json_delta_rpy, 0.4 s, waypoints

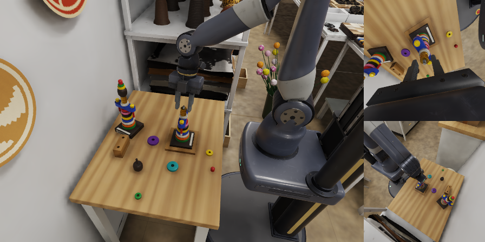R 407 -14 189, 3 17 -98, -99 17 0, 35. Base. Camera 310 577 677, 12 -72 -68, -98 -19 2

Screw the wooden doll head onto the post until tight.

{"arm": {"position": {"x": -0.4, "y": 1.6, "z": 15.6}, "rotation": {"roll": 0.0, "pitch": -0.1, "yaw": 0.0}, "grip": 0.33}, "base": {"forward": -0.2, "left": 0.0, "turn_left": 0.0}}
